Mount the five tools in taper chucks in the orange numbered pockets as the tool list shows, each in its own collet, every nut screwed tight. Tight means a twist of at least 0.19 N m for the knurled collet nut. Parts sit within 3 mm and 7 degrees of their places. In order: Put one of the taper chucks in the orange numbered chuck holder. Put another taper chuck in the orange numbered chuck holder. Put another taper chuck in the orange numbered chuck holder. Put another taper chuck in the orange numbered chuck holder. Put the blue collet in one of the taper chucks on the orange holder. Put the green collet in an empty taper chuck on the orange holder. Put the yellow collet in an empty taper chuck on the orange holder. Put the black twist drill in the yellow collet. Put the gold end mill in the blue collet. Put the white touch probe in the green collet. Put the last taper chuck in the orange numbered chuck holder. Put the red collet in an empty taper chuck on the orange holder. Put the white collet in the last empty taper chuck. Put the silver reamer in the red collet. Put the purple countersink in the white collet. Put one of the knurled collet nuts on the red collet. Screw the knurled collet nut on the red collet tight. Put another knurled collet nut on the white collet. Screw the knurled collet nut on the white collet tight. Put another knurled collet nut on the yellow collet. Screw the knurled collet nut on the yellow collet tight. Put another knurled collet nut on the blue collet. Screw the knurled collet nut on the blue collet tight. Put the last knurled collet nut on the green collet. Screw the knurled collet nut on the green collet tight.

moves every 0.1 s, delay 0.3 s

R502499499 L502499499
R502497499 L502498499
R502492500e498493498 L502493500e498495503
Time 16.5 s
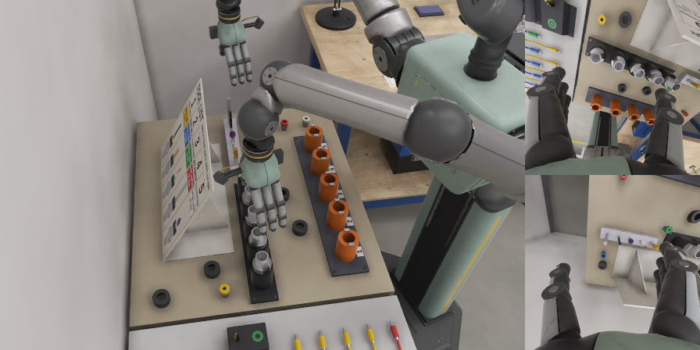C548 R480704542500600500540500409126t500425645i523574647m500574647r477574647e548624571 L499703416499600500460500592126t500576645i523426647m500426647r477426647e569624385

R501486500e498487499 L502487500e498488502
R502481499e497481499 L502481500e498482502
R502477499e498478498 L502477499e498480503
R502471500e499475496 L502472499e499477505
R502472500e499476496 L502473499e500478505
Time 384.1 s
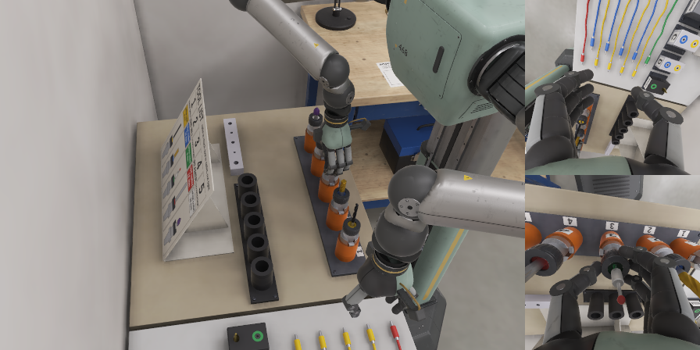C548 R548737474502600493523493403035t500477644i523517645m500529647r477517645e494635519 L552703354500600500406500465056t500538645i523464646m500464647r477464646e620616333

R501500500500509500500
Rt500501500i500502500m500501500r500502500
Rt500500499i500502500m500502500r500502500
Rt500496500i500507501m500505500r500507501
Rt500491500i500513501m500507499r500513501
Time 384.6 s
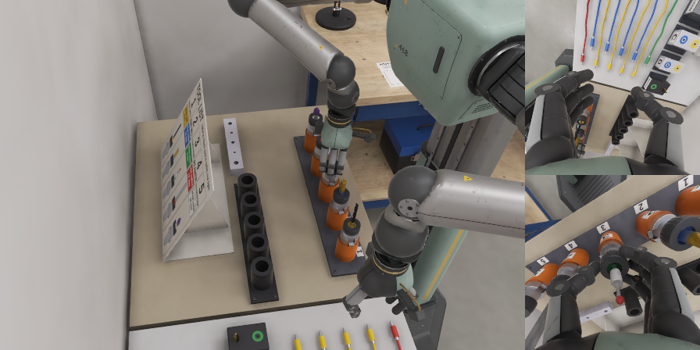C548 R548737474499600493477493403039t500474644i523518645m500530647r477518645e494638517 L552703354500600500406500465056t500538645i523464646m500464647r477464646e620616333

R501499500500491500500t500489500m500505499r500513501e500496500
R500498498500478500500t500493501i500509501m500502500r500509501
R500498499499464500500m500499500r500505501
R500499500499452500500t500500501m500497500e498494508
R500500502499447500500
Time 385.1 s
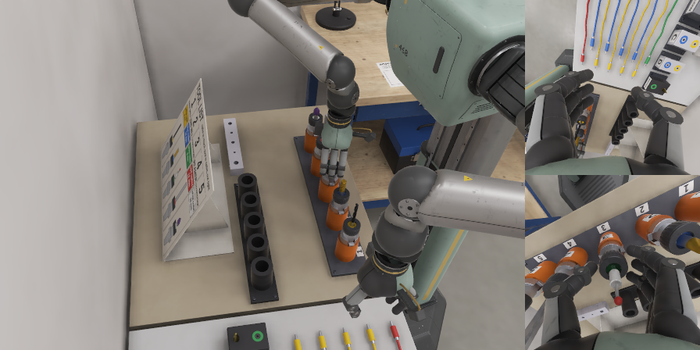C548 R549737474499600493487493401052t500466644i523530646m500536647r477530646e494637516 L552703353500600500406500465056t500538645i523464646m500464647r477464646e620616333

R501499502499445500500i500501500
R501499501499445500500e500492497 Le498500500
R501499500499445500500
R500500501499445500500
R500500502499445500500e502491488
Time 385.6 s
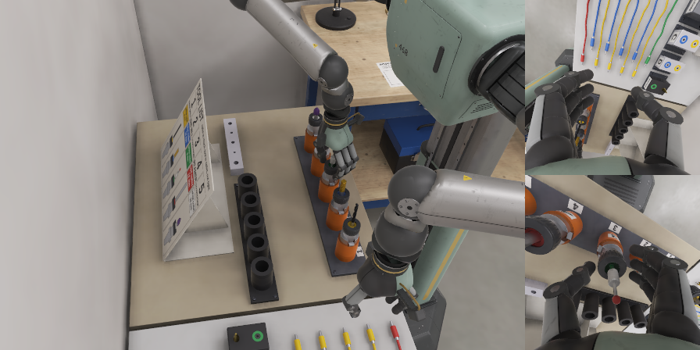C548 R549737473506600495572493431051t500465645i523533646m500534647r477533647e494635519 L552703354500600500406500465056t500538645i523464646m500464647r477464646e620616333

R501500502499445501500
R501499501499445501500
R501499501500445500500
R500499502500445500500e504490484
R500500502499446500500
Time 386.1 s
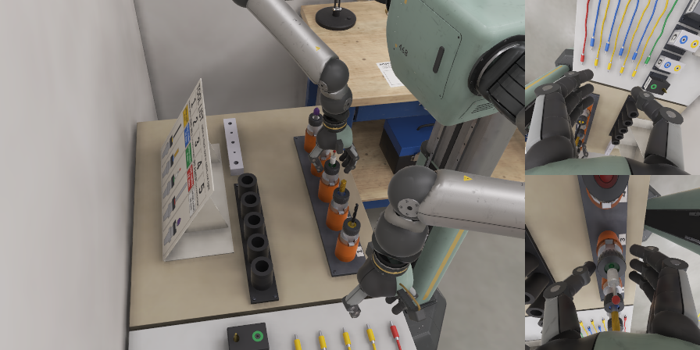C548 R549737473507600502596493528051t500465645i523533646m500534647r477533647e494630513 L552703354500600500406500465056t500538645i523464646m500464647r477464646e620616333

R501500501499446500500
R501499501499445500500e506490483
R501499502499445500500
R501500502499446500500
R500500501499445500500e506492488
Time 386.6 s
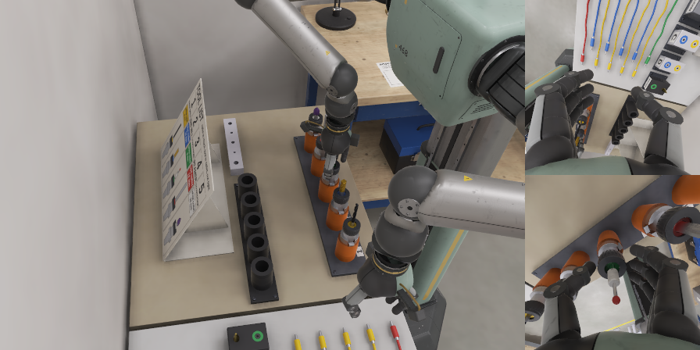C548 R548737473502600507523493597051t500465645i523533646m500534647r477533647e497626504 L552703354500600500406500465056t500538645i523464646m500464647r477464646e620616333

R500500501499445500500
R501499501499445500500
R501499501499446500500e504493494
R501500501499445500500
R501500502499445500500
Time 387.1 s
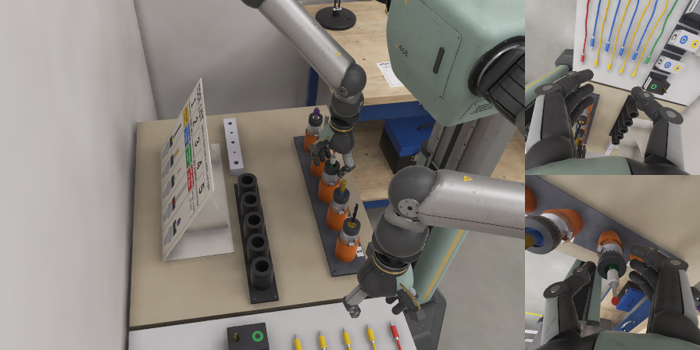C548 R548737473495600505428493569051t500465645i523533646m500534647r477533647e500621497 L552703354500600500406500465056t500538645i523464646m500464647r477464646e620616333

R501499502499446500500t500501500r500499500
R501499502499455500500t500505500i500496500m500496500r500496500e499496505
R503500502499467500500t500508500i500493500m500492500r500492500
R503500502500481500500t500511500i500490501m500489500r500490500
R502499502500493500500t500512499i500489500m500488500r500488500
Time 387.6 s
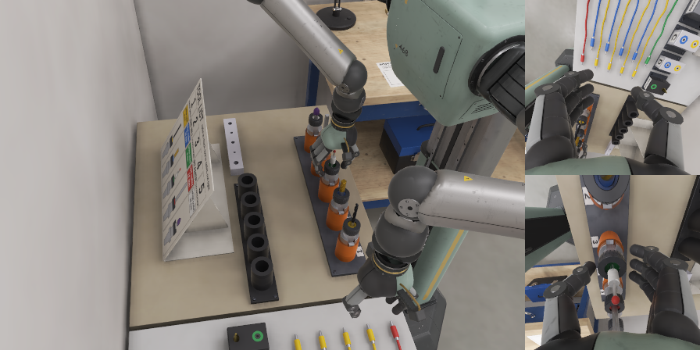C548 R548737473493600498404493474051t500465645i523533646m500534647r477533647e501618496 L552703354500600500406500465056t500538645i523464646m500464647r477464646e620616333

Rt500502499i500501500m500499500r500500499
Rt500509497i500499499m500494498r500499499
R501500501t500515494i500497498m500490496r500497498
R501500501500509500500t500511497i500498499m500492498r500498500
R501500501500522500500i500497500m500490498r500497500
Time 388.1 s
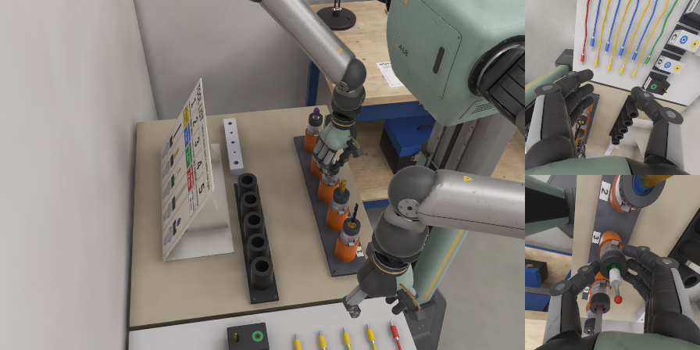C548 R549737473494600496413493452039t500473645i523524647m500529648r477522646e501617496 L552703354500600500406500465056t500538645i523464646m500464647r477464646e620616333

R501500500501536500500t500508498i500499500e502501494
R501500500501547500500m500489498
R500500499500553500500t500509498i500498500m500488498r500498500
R500500500500555500500t500512497i500497500m500486497r500497499
R500500500501556500500t500514496i500496499m500485497r500496499e498505503
